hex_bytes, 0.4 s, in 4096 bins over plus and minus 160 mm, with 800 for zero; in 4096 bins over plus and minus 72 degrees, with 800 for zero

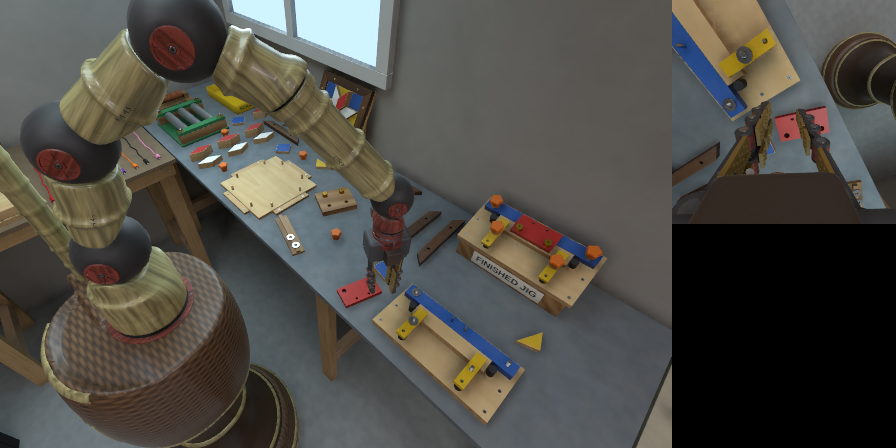R 104 714 500, 1 100 0, -97 1 -24, 35. Base. Camera 820, -1 71 70, 100 1 0

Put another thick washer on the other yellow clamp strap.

40AA867F38047FB7ADBD0800800800
